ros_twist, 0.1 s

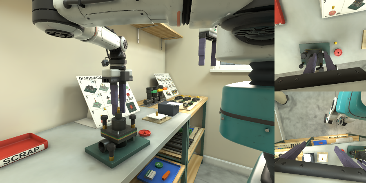R 322 -280 1150, 0 0 -100, 0 100 0, 128. L 493 133 953, 0 -1 -100, 22 -98 0, 32. Base. Camera 11 480 1113, 73 -67 -13, -68 -73 0

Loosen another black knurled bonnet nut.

right_twist: {linear: {x: 0.000, y: 0.000, z: 0.000}, angular: {x: 0.00, y: 0.00, z: 0.00}}
right_gripper: {position: 0.128}
left_twist: {linear: {x: -0.005, y: 0.001, z: 0.002}, angular: {x: 0.01, y: 0.00, z: -2.30}}
left_gripper: {position: 0.032}
cmd_vel: {linear: {x: 0.000, y: 0.000}, angular: {z: 0.00}}
